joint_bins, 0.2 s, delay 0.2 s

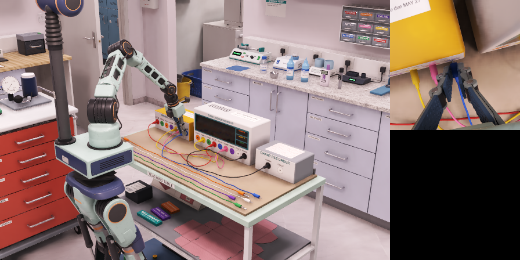R joints -43 56 -33 90 46 26 -12, 637 193 74, 34 1 -94, 0 -100 -1, 12. Torso joints 432. Base. Camera -983 -1633 1036, 64 68 -36, 73 -69 0

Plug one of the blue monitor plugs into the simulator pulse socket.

129 129 127 124 127 131 130 0 128 128 128 128
